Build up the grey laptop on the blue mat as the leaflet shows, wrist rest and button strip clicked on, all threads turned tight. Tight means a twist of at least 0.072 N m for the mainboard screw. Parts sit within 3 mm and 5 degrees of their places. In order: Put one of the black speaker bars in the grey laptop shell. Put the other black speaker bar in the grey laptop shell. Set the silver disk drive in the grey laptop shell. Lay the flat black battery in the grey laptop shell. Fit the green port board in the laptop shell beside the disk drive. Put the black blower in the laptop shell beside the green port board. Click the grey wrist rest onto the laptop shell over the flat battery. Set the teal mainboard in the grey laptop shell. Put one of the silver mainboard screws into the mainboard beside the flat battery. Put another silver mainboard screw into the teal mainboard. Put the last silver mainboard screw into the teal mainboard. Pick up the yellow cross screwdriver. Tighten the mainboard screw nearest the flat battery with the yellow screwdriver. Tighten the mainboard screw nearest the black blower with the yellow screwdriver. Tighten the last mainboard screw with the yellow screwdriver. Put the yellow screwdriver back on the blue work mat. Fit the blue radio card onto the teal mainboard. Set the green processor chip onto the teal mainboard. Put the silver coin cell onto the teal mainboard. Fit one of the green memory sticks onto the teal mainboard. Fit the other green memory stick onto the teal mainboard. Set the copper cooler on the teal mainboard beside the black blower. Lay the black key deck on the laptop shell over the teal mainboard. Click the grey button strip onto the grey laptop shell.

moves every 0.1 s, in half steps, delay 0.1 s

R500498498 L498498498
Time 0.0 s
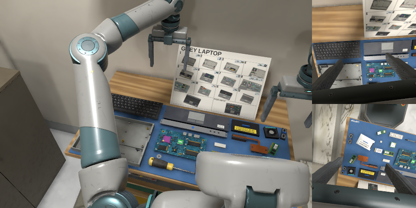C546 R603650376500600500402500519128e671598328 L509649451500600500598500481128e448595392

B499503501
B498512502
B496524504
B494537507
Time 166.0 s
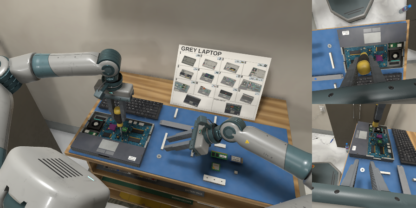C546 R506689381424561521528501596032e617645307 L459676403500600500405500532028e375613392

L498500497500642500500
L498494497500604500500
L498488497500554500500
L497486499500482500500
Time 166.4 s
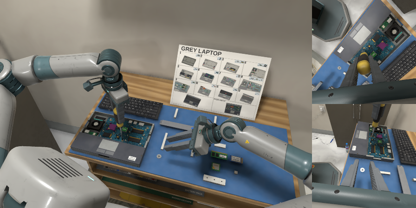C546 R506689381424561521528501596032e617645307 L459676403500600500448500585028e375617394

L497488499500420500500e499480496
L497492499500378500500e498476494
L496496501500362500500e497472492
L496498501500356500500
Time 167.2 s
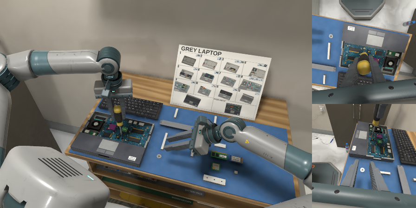C546 R506689381424561521528501596032e617645307 L459675403500600500401500484028e374610391

L494498499500354500500
L496496498500352500500
L495496496500352500500e503464486
L495498496500352500500
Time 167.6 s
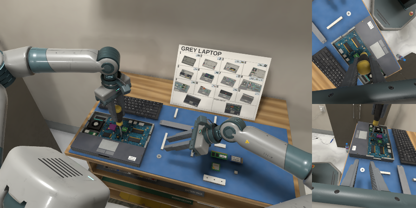C546 R506689381424561521528501596032e617645307 L458675404500600500443500418028e374605390

L495498496500354500500e506458484
L497498495500354500500
L497498495500354500500e509456482
L497498495500352500500
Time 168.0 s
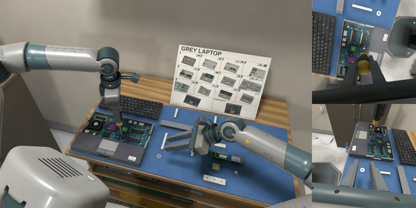C546 R506689381424561521528501596032e617645307 L458675403500600500519500402028e375598387

L497496495500352500500
L498496494500352500500e517454479
L499498496500354500500
L499498496500354500500e524448474
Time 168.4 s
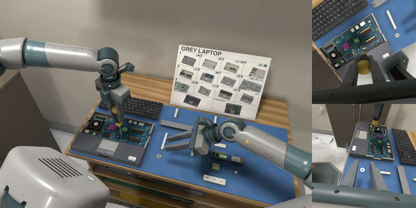C546 R506689381424561521528501596032e617645307 L458675403500600500584500446028e376591384

L501498497500354500500
L501496497500352500500
L501498497500360500500e530452472
L499506498500398500500
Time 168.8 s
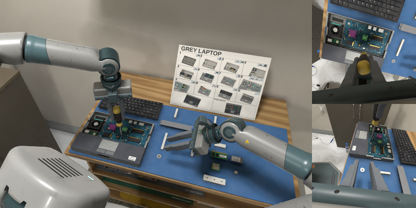C546 R506689381424561521528501596032e617645307 L458675402500600500597500523028e380583380

L498512497500442500500
L498512497
hold
hold
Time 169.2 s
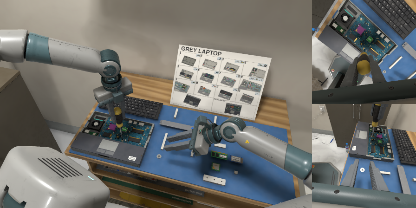C546 R506689381424561521528501596032e617645307 L458676402500600500584500554028e383578377

hold
L496502498500544500500
L496502498500590500500e483538524
L494502499499628498500
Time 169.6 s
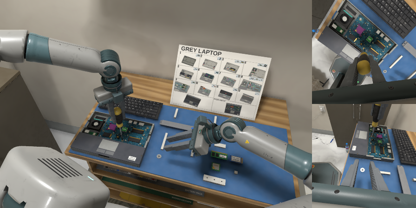C546 R506689381424561521528501596032e617645307 L458676402500600500588500547028e383579377

L494502499499642498500e477558533
L494502499499646498500
L496502501499648498500e481556530
L496502501500650500500
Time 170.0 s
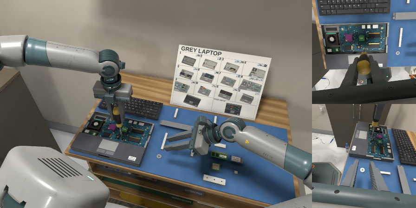C546 R506689381424561521528501596032e617645307 L458676402500600500597500474028e378586382

L496502501497650499500
L496502501497650499500e488556525
L497502502497648499500
L497502499499648498500e495548521
